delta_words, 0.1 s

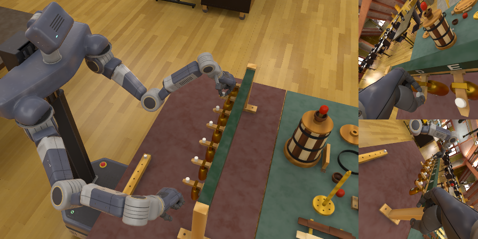R -20 951 439, 32 94 -11, 33 0 95, 18, tips 15 24 125, 15 70 125, 6 43 74, -10 40 66, -22 39 60. L 216 985 1040, -5 99 13, -97 -2 -25, 3, tips 16 -33 124, 16 -57 126, 7 -44 68, -10 -41 60, -22 -41 55. Base. Camera 1256, 0 75 66, 100 0 0

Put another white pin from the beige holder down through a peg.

R right 0 tipaway 0 close 1t501499500i500500500m500501500r500500499l500500499 L left 1 down 1 open 3t500503500i500498500m500500499r500500500l500500500 B500500500
